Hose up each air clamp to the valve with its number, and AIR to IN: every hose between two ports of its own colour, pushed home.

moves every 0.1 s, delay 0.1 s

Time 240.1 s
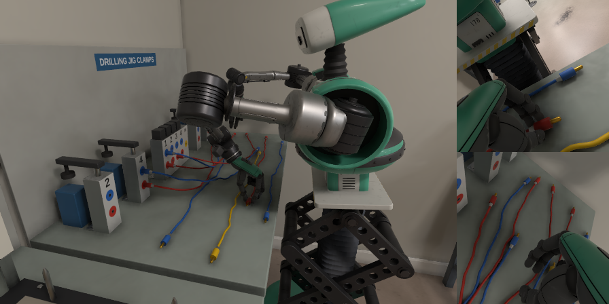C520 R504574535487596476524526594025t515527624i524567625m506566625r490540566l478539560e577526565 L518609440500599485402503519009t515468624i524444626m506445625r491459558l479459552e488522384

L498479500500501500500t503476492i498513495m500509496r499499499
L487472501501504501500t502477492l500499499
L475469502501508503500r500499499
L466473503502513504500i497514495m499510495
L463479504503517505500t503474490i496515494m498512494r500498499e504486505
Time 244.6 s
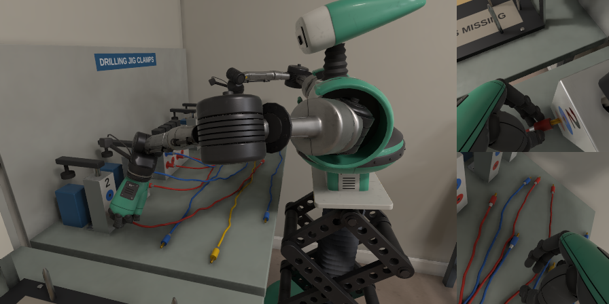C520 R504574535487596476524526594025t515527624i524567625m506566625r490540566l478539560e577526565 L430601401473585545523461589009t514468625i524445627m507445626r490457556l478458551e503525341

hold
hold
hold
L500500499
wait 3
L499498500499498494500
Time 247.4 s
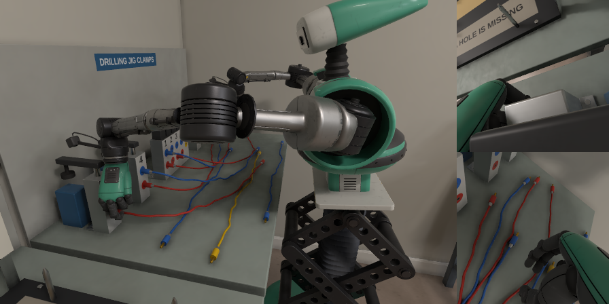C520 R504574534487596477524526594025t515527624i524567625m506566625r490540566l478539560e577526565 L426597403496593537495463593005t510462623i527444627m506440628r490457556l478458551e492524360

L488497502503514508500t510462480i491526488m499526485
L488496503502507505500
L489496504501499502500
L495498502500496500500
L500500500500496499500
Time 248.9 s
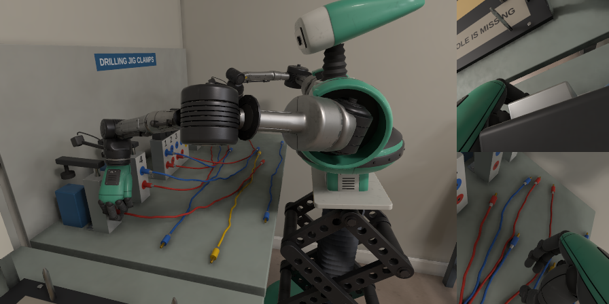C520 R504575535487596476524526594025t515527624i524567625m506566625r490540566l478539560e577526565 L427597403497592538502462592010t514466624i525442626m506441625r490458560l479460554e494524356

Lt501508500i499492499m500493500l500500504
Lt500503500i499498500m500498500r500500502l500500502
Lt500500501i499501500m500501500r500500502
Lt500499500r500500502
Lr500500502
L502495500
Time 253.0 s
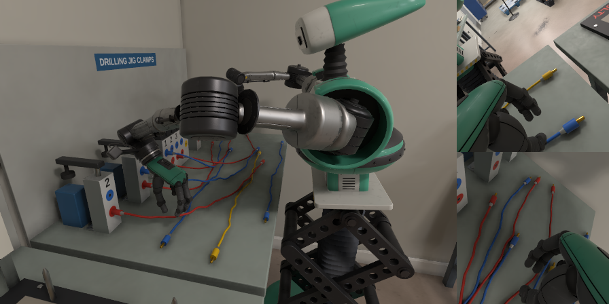C520 R504575535487596476524526594025t515527624i524567625m506566625r490540566l478539560e577526565 L464594399500599489404503528025t515473624i523433625m506434625r490459566l479461560e493522358

hold
L495514490501496500500
L490528482501493500500
L491531482501494500500
L494525488501497501500
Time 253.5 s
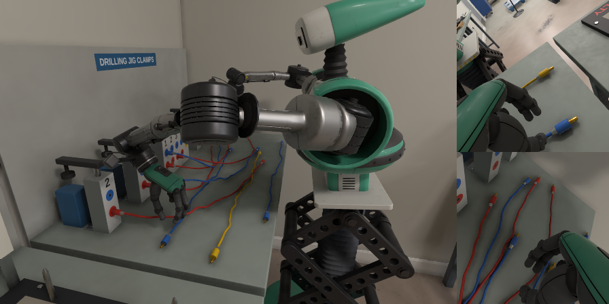C520 R504574535487596476524526594025t515527624i524567625m506566625r490540566l478539560e577526565 L462600396501599490403503523025t515473624i523433625m506434625r490459566l479461560e493525357

L498518495
L500513499
L500509500
L500507500
L500504500
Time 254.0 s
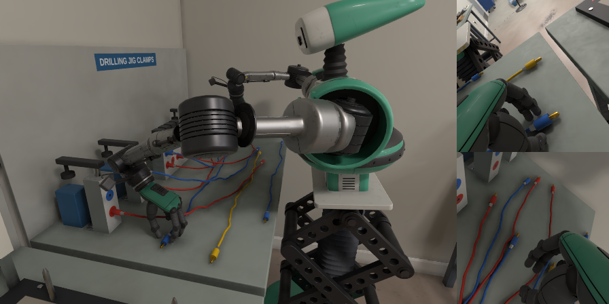C520 R504574535487596476524526594025t515527624i524567625m506566625r490540566l478539560e577526565 L460609393501600490402503520025t515473624i523433625m506434625r490459566l479461560e493529357

hold
hold
L500503500t500495499i500503499m500503499r500500499l500500499
Lt501488497i499506498m500506498r500500497l501500497
Lt502479494i499510497m499509497
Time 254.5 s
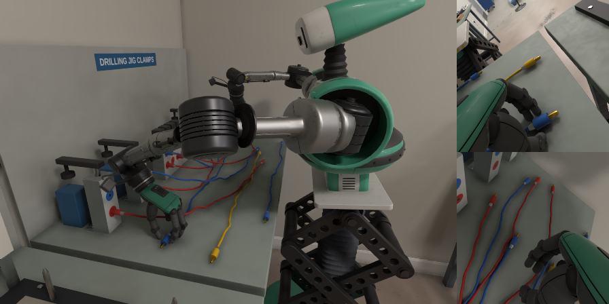C520 R504574535487596476524526594025t515527624i524567625m506566625r490540566l478539560e577526565 L460610393500600491402502520022t516472624i523435625m506435624r490459565l478461559e493529357

Lt502476492i499511497m499510496r500500497
Li499511497r500500497l501500497
Lt502482493m500509497
Lt502481492i498512496r500500497
Lt502480492m500510497r500500497l500500498
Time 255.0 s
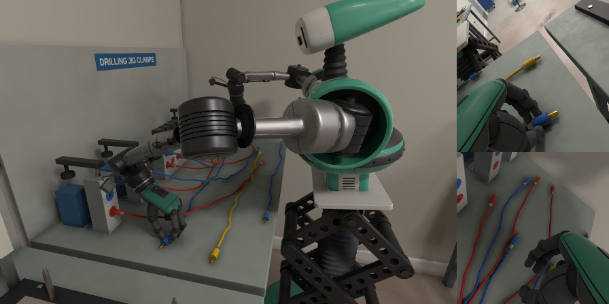C520 R504574535487596476524526594025t515527624i524567625m506566625r490540566l478539560e577526565 L460610393500600491402502520009t516463622i523438624m506440623r490460561l479461555e493530357

Li498513496
L500501500499500500500
L500498500496500501500t502479491m499510496r499499498l500499499
L500493501492500502500
L500487502487500503500t502481493i499512497m500509497l500499499
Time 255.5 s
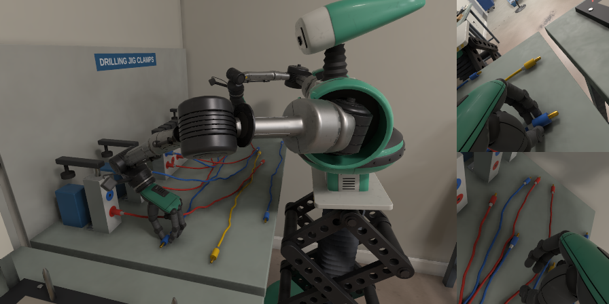C520 R504574535487596476524526594025t515527624i524567625m506566625r490540566l478539560e577526565 L460610392500599487402502520009t516463622i523439625m506441624r490459557l479460552e492529358

L501482503483500504500t501486495i499510497m500507497r500499499l500499499
L500481504481500504500t501485495m500507497
L498481505482500504500t501484495i498511497m499508497r500498499l500499499
L498485504486504504500e497490520
L498488502492509504500e499489512
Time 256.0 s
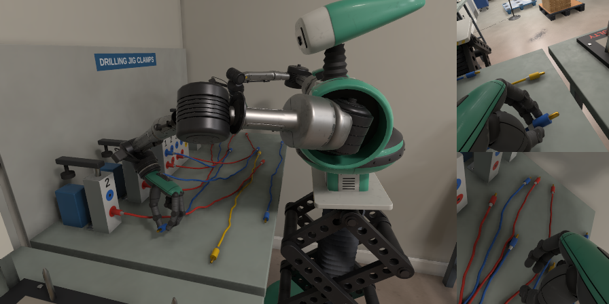C520 R504574535487596476524526594025t515527624i524567625m506566625r490540566l478539560e577526565 L460600393494591458402502520009t516464623i523439625m506441624r490458556l478459551e490525367

L499490501499514503500e502489500
L500492500504517501500e503489494
L499492500506518500500
L499494500506518500500t501482493i499511496m500508496
L499494500506518501500
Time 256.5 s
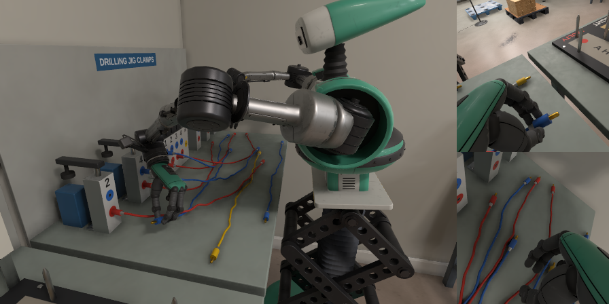C520 R504574535487596476524526594025t515527624i524567625m506566625r490540566l478539560e577526565 L458596394479591463411498546009t516465624i523439626m506442624r490457556l478459551e491519367

L499494500506519501500
L498494500506519501500
L498494500506518501500
L498494500506518501500
L498494500506519501500
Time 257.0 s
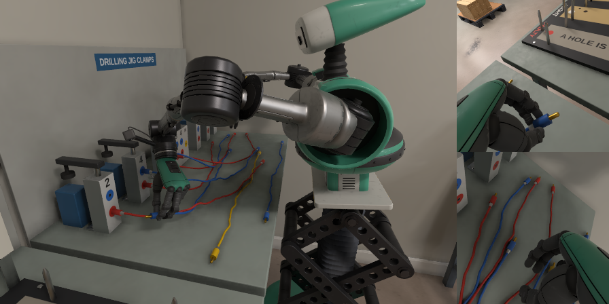C520 R504574535487596476524526594025t515527624i524567625m506566625r490540566l478539560e577526565 L457593395468593483432490572009t516465624i524440625m506442624r490457556l478459551e495515359

L498493500506519501500
L498494500506518501500
L497494500506518500500
L497495500506519500500
L497495499506519501500
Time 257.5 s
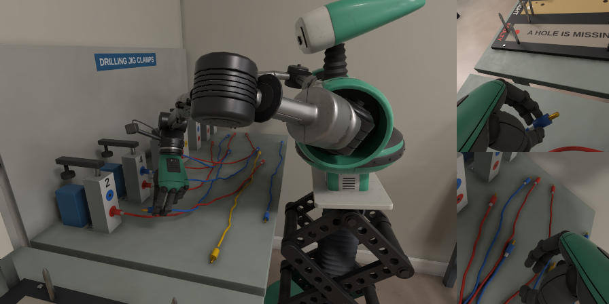C520 R504574535487596476524526594025t515527624i524567625m506566625r490540566l478539560e577526565 L455590395464593505460480589009t516465624i524440625m506442624r490457556l478459551e500513350

L496495499506518501500e512507478
L496495500506518501500e512511478
L496496500505519501500
L495496500506519501500e514513478
L495495500506518501500e514514479
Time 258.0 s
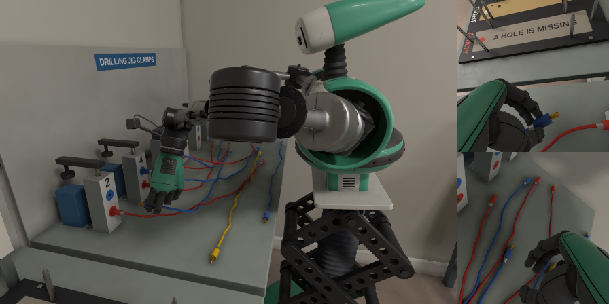C520 R504574535487596476524526594025t515527624i524567625m506566625r490540566l478539560e577526565 L453588396468591526493470595009t516465624i524440625m506442624r490457556l478459551e507517339

L495496500506518501500
L492496501506518501500
L482498504504514501500
L471499508503509501500
L469503510
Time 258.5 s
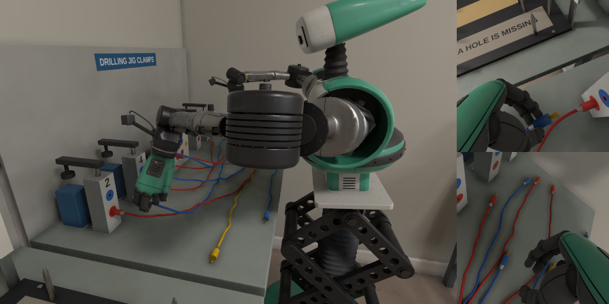C520 R504574534487596476524526594025t515527624i524567625m506566625r490540566l478539560e577525565 L447586398476587543521462590009t516465624i524440625m506442624r490457556l478459551e512522331

L473506508t502479492i498512496m500510496
L484505504t502477490i498513495m499511495
Lt502474489i497515494m499512494
Lt502477491i498513495m499511495
L501499500t501482493i498511496m500509496
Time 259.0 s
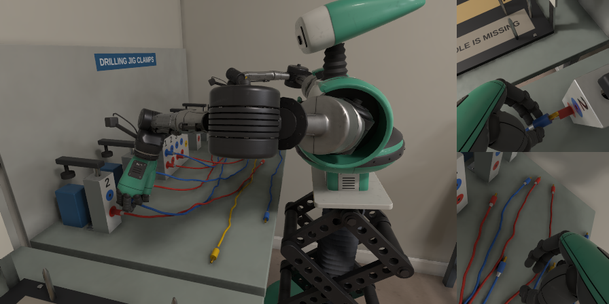C520 R504574535487596476524526594025t515527624i524567625m506566625r490540566l478539560e577525565 L438588401477587544522461589009t516464624i524440625m506442625r490457556l478459551e507521337

hold
hold
hold
hold
hold
L493500504
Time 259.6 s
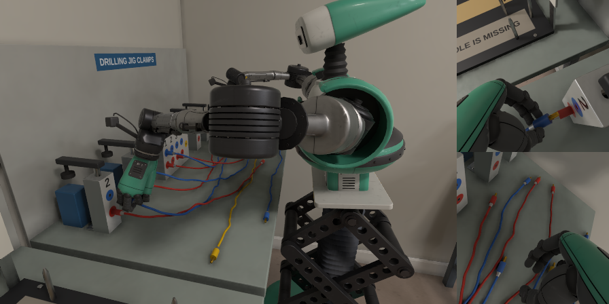C520 R504574535487596476524526594025t515527624i524567625m506566625r490540566l478539560e577525565 L438588401477587544522461589009t516465624i524440625m506442625r490457556l478459551e507521337

L487500507
L486500506
L488499504
L491499502e496496507
L494499501
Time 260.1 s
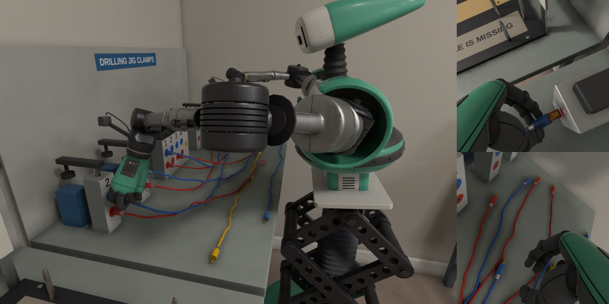C520 R504575535487596476524526594025t515527624i524567625m506566625r490540566l478539560e577525565 L432588403477587544522461589009t516465624i524440625m506442625r490457556l478459551e504521341

L496499501
L497500501
hold
hold
Lt502479492i498513496m499510496
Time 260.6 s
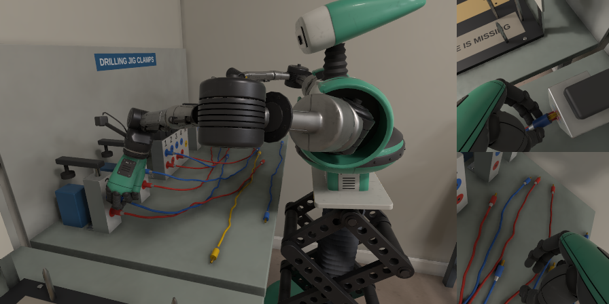C520 R504574535487596476524526594025t515527624i524567625m506566625r490540566l478539560e577525565 L431588403477587544522461589009t516465624i524440625m506442625r490457556l478459551e503520343

Lt502476491i498514495m499511495
L499499500t502479492i498513496m499510496
L497497500498502494500m500510495
L494495500496503488500t502476490i497515495m500512494
L491493501494503485500t503473489i497516494m500513494
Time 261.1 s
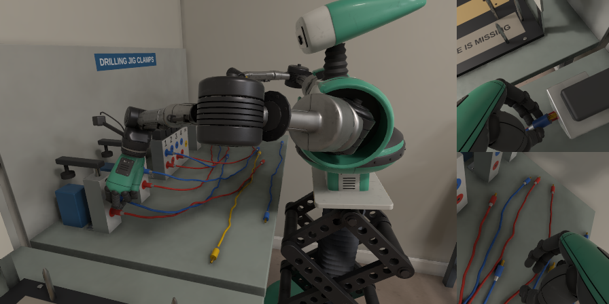C520 R504574535487596476524526594025t515527624i524567625m506566625r490540566l478539560e577525565 L431587403483589543521461590009t515464624i524440626m506442625r490457556l478459551e502520344

L490492503495503485500
L491494503497503490500
Lt504473488i498516494m498514493
hold
L496498503
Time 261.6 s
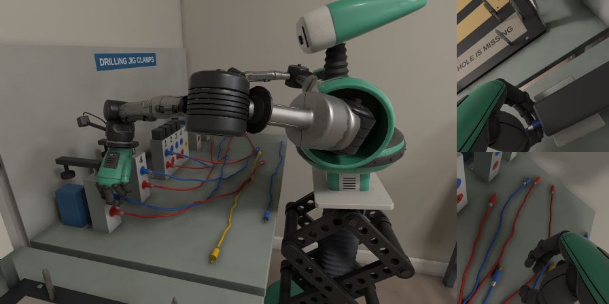C520 R504574534487596477524526594025t515527624i524567625m506566625r490540566l478539560e577525565 L429586403501593538518463591008t514464624i524440626m506442625r490457556l478459551e497519352

L496498503t505470486i497518493m500516492
L494497505500497500500t506465482i496521491m500519490
L491496508500494499500t506464481
L490496510500492498500t506464481i497522491
L488494511501491499500
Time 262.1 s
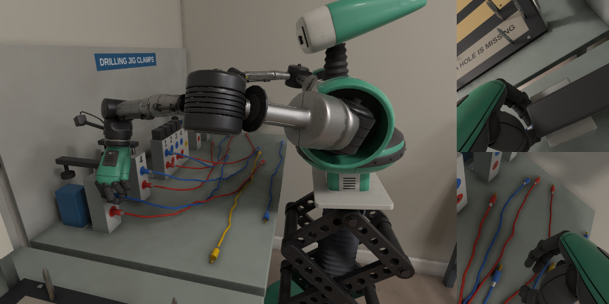C520 R504574534487596477524526594025t515527624i524567625m506566625r490540566l478539560e577525565 L428585404501593537512463592008t512463623i521439626m504442625r490457556l478459551e496519355

L486494511501494501500
L484495511502499503500
L484496510503506506500
L485497508503513508500t509465481m502522489
L488497506503516508500
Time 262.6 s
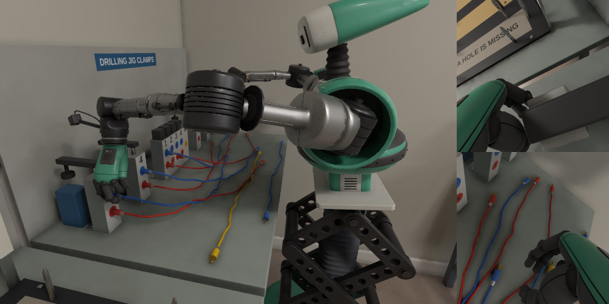C520 R504574534487596477524526594025t515527624i524567625m506566625r490540566l478539560e577525565 L426584404499593538509463592006t511460623i528439627m503439626r490457556l478459551e494519358

L488497505503515508500
L488496506502508506500
L488495508501501503500i492524489
L493497506500499500500
L498499503500500499500
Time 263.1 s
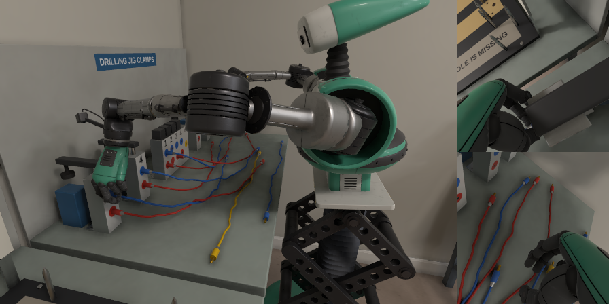C520 R505574534487596477524526594025t515527624i524567625m506566625r490540566l478539560e577526565 L426584404499592538520463591007t513462623i528439627m503442626r490457556l478459551e496519354

L500500502500500499500
L502501502500500499500
L502501502
Lt506464481i490522491
hold
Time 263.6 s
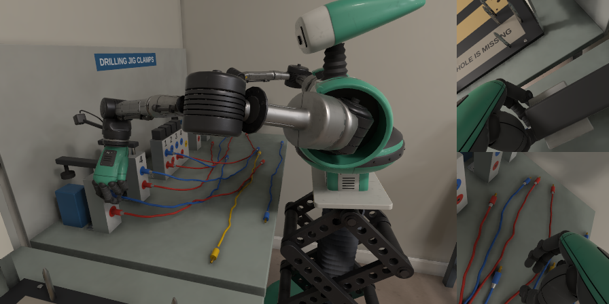C520 R504574535487596476524526593025t515527624i524567625m506566625r490540566l478539560e577525565 L427585403500593538517463591006t514462623i530441626m503442626r490457556l478459551e496519354

L502501503500501500500
hold
hold
Lm502521488
Lt505473487i492518492m502517491r500501502l500500501
Lt503492497i495507496m502505496r500503504l501501503
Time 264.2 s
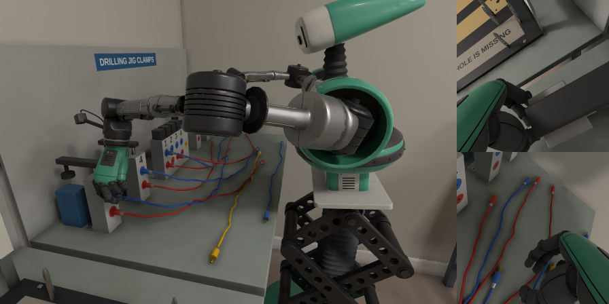C520 R504574535487596476524526594025t515527624i524567625m506566625r490540566l478539560e577525565 L427584404499593538518463591007t513462623i529439627m504441626r490457556l478459551e496519354

Lt502508501i496497499m501494499r500502508l501502507
Lt501511501i499494499m501492499r500501505l501501504
Lt501512501i499494499m501492499r500500503l500501502
Lt500507500i498496499m501495500r500500502l500500502
Lt500502500i499499500m501499500
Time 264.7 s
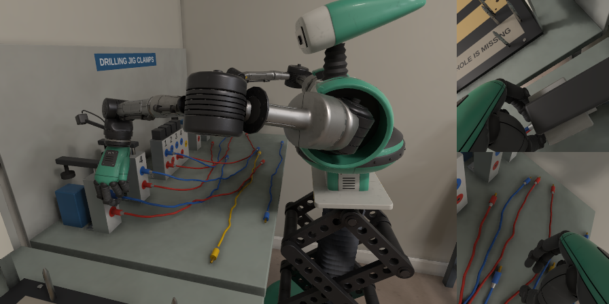C520 R504574535487596476524526594025t515527624i524567625m506566625r490540566l478539560e577525565 L427585404500593538518463591023t515472624i525434625m505434625r490460563l479460556e496519354

L500500499t500499500r500500502
Lr500500502l500500502
L500499499
L502493499i500501500e502493500
L505486499e504491497
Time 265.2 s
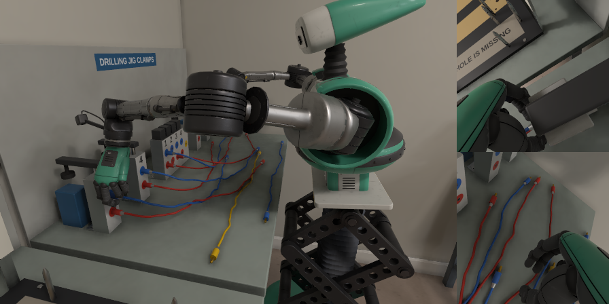C520 R504574535487596476524526594025t515527624i524567625m506566625r490540566l478539560e577525565 L427585404500593538518463591025t515473624i524433625m506433625r490460566l478461560e496519354

L512480497
L521479494
L531482492
L538488490
L541492489
